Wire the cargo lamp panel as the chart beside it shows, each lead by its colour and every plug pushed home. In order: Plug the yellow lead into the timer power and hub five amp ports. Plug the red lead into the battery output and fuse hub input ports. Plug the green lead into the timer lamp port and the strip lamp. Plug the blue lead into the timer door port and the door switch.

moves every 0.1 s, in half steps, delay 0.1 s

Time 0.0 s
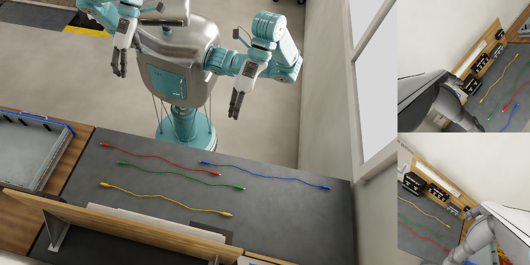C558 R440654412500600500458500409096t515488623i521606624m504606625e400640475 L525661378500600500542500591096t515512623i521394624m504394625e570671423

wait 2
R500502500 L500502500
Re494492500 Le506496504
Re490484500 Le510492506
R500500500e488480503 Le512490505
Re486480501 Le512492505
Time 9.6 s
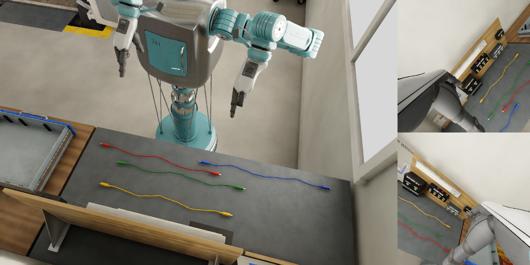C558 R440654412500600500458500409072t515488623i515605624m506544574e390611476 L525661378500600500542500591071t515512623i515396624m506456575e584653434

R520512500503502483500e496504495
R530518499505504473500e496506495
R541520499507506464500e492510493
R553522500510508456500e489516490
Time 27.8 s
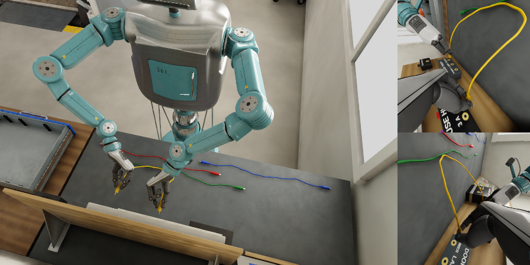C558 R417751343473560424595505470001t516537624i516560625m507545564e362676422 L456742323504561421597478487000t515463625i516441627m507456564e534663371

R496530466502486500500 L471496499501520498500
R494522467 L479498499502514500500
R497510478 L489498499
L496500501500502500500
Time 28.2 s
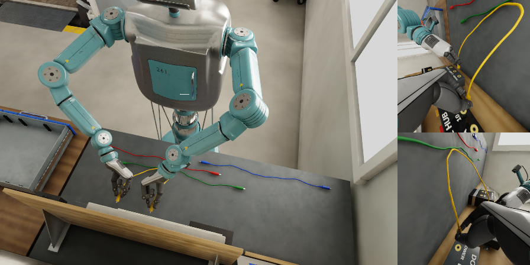C558 R416756337478560423597505476001t516537624i516560625m507545564e364681421 L451741323496563422595478477000t515463625i516441627m507456564e531661371

hold
L500500500
hold
R498500490
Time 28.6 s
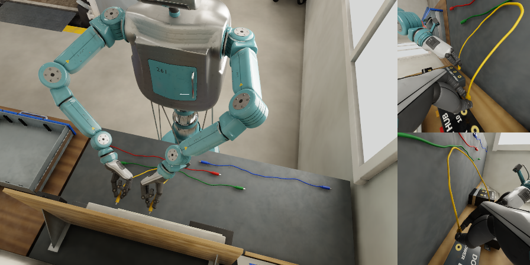C558 R416756337478560423597505476001t516537624i516560625m507545564e364681421 L451741323496562422595478477000t515463625i516441627m507456564e531661371

R492500475
R490500468
R490500469500502500500
R492500475
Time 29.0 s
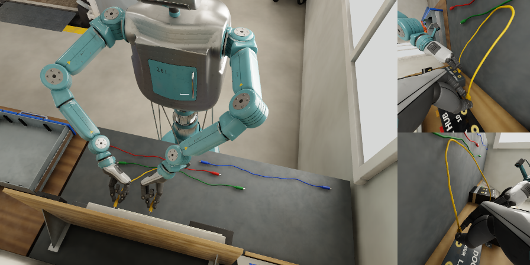C558 R414756331477560423597505475001t516537624i516560625m507545564e366682420 L451741323496562422595478477000t515463625i516441627m507455564e531661371

R496500483
R497500488
R495500489
R496500491
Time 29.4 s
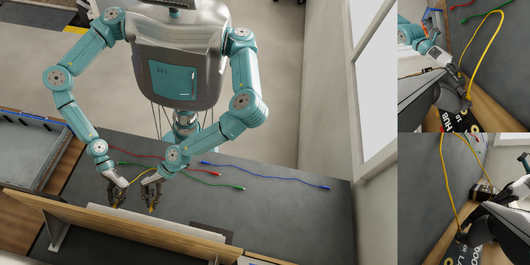C558 R413756328477560424597505475001t516537624i516560625m507545564e368683419 L451741323496562422595478477000t515463625i516441627m507456564e531661371

hold
Rt500505498
Rt500507498i500494499
Rt500508497i501493498m500500499
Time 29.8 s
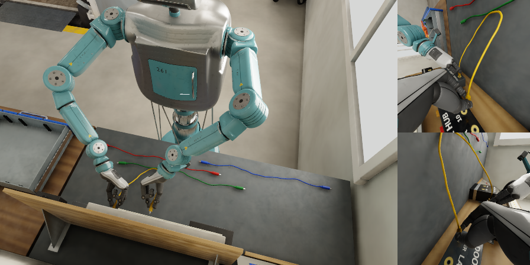C558 R413756328477560424597505475000t516537623i516560625m507545564e368683419 L451741323496562422595478477000t515463625i516441627m507456564e531661371

Rt500509497i501491497
Rt500511496i501489496
R497498495i501489496
R496498493
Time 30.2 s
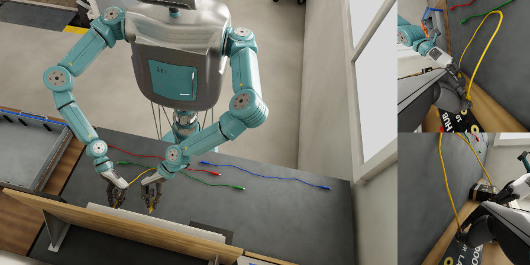C558 R413756328477560424597505475000t516538623i516559625m507545563e368683419 L451741323496562422595478477000t515463625i516441627m507456564e531661371

R496498491
R495498489
Lt502489497i501511497
hold
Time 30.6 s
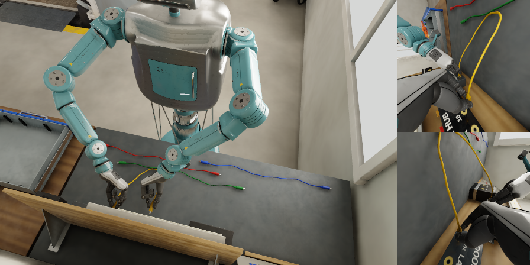C558 R413756327478561424597505476000t516538623i516559624m507545563e368683418 L451741323496562422595478477000t515463625i516441627m507456564e531661371

hold
hold
R497500497t500506498i501495498
R498500500500500500500t499500500i500499500
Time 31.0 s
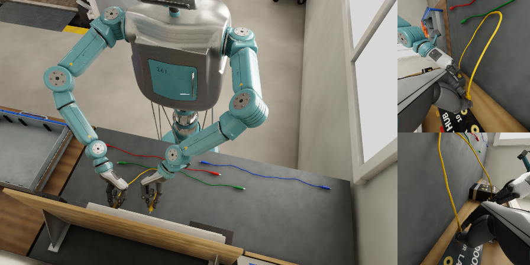C558 R413756327477561424597505475000t516538623i516560624m507545563e368683418 L451741323496562422595478477000t516463625i515441627m507455564e531661371

R500500500t500499500i500501500
R500500502t500498500i500501500
R503504505t500498500i500502500
R505508511t500497500i500502500
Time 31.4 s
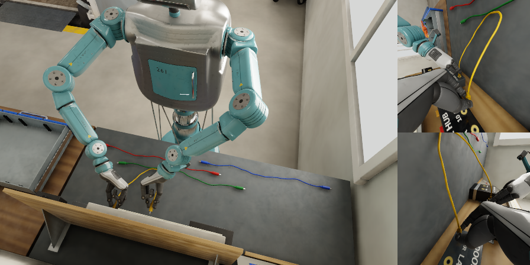C558 R413756328478561424597505475003t516536623i516562625m507545563e368683419 L451741323496562422595478477000t516463625i515441627m507456564e531661371

R508510515i500502500
R507510513498500500500i500501500
R504508509t500496500i500501500m500499504
Rt500495501i500502501m500500506
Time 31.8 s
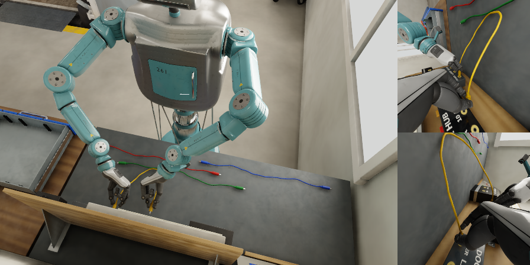C558 R415758330478560423597505476006t516533623i516564625m507544564e367685420 L451741323496562422595478477000t516463625i515441627m507456564e531661371

Rm500499504
Rt500497501m499500506 Lt500489496
Rm499500505
R500498498t500505500i500494500m500500505
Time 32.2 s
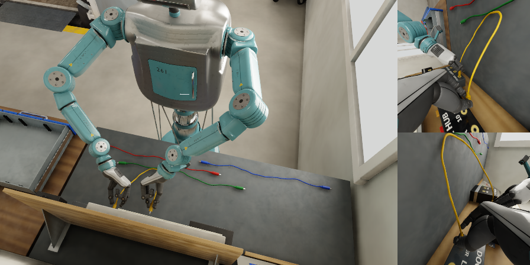C558 R414758330477560423597505476012t515528624i516566626m506544571e367685420 L451741323496562422595478477000t516462625i515441627m507455564e531661371

R499494496m500500503
R500494494t500505500i500493500
Rt500504500i501493500
Rt500504500i501493500
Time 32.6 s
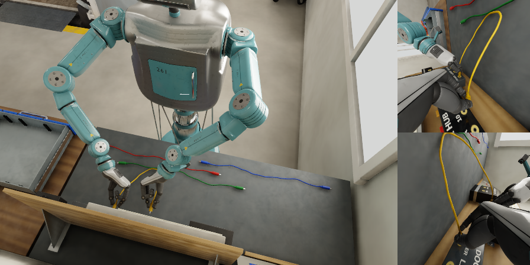C558 R414757330477560423597505476002t516534624i516558626m506543574e368684419 L451741323496562422595478477000t516462625i515441627m507456564e531661371

Rt500499500i501493499
Rt499503499i500496498
Rt500506498i501494498m500500497
Rt500508497i500496498
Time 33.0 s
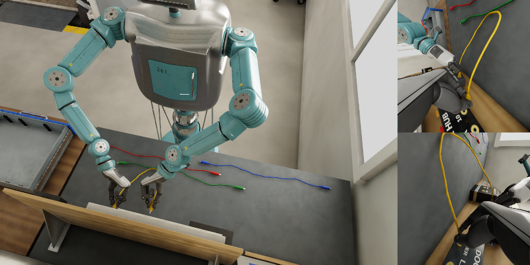C558 R414757330477560423597505476000t515534625i516554625m506544574e368684419 L451741323496562422595478477000t516462625i515441627m507456564e531661371

Rt501508498i501495499m500500497
Ri501495498m500500497
Ri501494498m500500497
Rm500500497
Rm500500497
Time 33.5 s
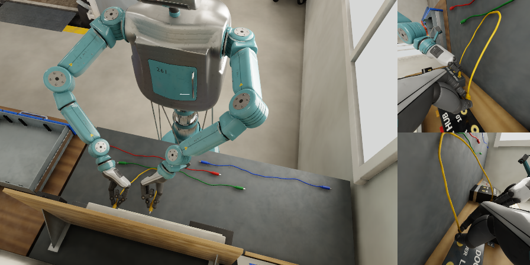C558 R415757330478560423597505476000t516536624i516554626m506544568e368684419 L451741323496562422595478477000t516462625i515441627m507456564e531661371

Ri501494498m500500497
Rt500507498m500500497
Rm500501498
Ri501493498m500501498
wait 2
Rm500500499
R497498497t501508498
R497498495
R496498493
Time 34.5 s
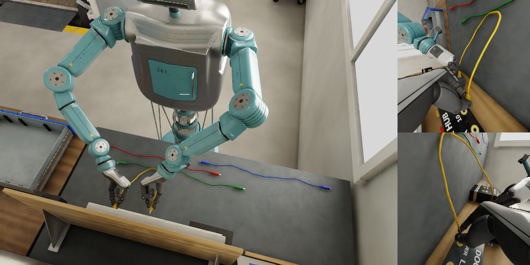C558 R414757330478560423597505476000t516536624i517554626m506545563e368684419 L451741323496562422595478477000t516462625i515441627m507456564e531661371

R495498489 Lt500490497
R492496484
R489496480
R486494479
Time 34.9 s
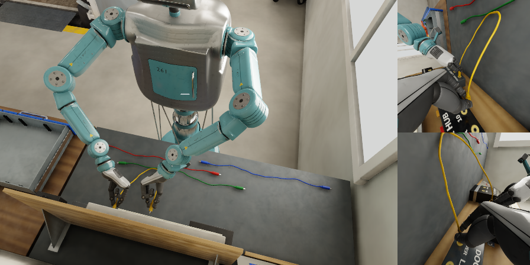C558 R414757329478561423597505476000t517536624i517554626m506545563e368684419 L451741323496562422595478477000t515463625i515441627m507456564e531661371

R490498484
hold
R491498488
R494498491
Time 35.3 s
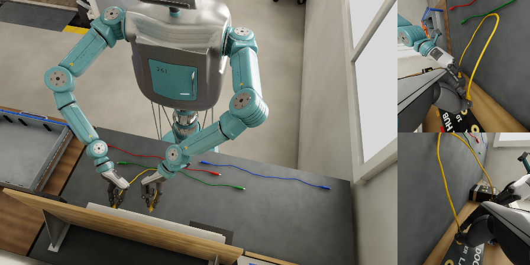C558 R414756328478561424597505476000t517536624i517554626m506545563e368684419 L451741324496562422595478477000t515463625i515441627m507456564e531661371

hold
hold
R497500497t499505498i500495498
R500500500t500502499i500498499
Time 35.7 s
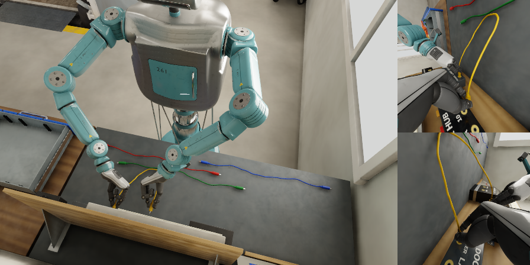C558 R414756328478560423597505476000t516536624i517554626m506545563e368684419 L451741323496562422595478477000t515463625i515441627m507456564e531661371

Rt500499500i500501500
R499498502500500500500i500501500 L499500502
R501484512t501498500i500502500 L494500508501500504500
R503466522t500497500i500502500 L487500514500500508500
